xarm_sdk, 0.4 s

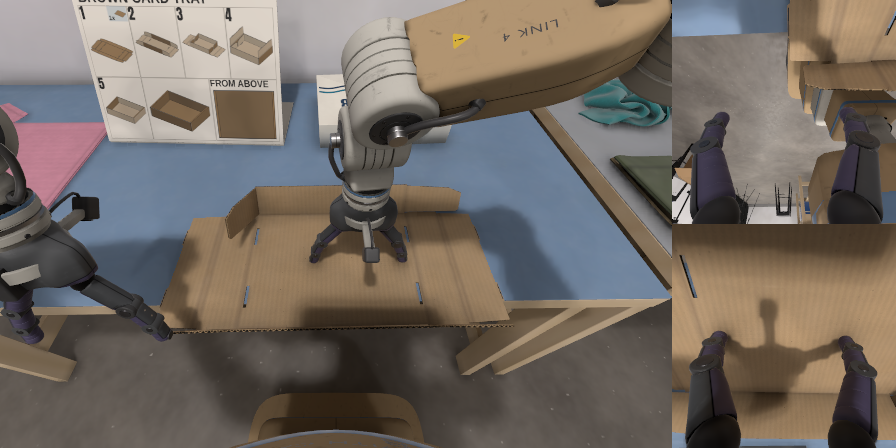R 367 -35 815, 0 0 -100, -1 100 0, 126, tips 0 -75 146, 0 74 147. L 217 279 891, -26 0 -97, 2 -100 0, 126, tips 0 74 146, 0 -74 147. Base. Head 0 52. Camera 108 2 1235, 62 0 -79, 0 -100 0
right.set_servo_cartesian([367.5, -35.4, 815.3, 179.8, 0.1, -179.2])
right.set_gripper_position(850)
right.move_thumb(0.0, -75.2, 146.0)
right.move_index(0.0, 73.7, 146.7)
left.set_servo_cartesian([217.1, 279.3, 890.9, -179.7, 14.8, 1.4])
left.set_gripper_position(850)
left.move_thumb(0.0, 74.4, 145.9)
left.move_index(0.0, -74.1, 146.5)
base.move(0.0, 0.0, 0.0)
head.move(0.1, 51.9)

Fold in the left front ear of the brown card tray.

right.set_servo_cartesian([367.4, -36.1, 806.1, 179.9, 0.0, -179.4])
right.set_gripper_position(793)
right.move_thumb(0.0, -65.1, 149.0)
right.move_index(0.0, 61.5, 150.7)
left.set_servo_cartesian([208.0, 278.7, 855.0, -179.8, 15.9, 1.4])
left.move_thumb(0.0, 75.1, 145.6)
left.move_index(0.0, -74.0, 146.4)
base.move(-0.2, 0.0, 0.0)
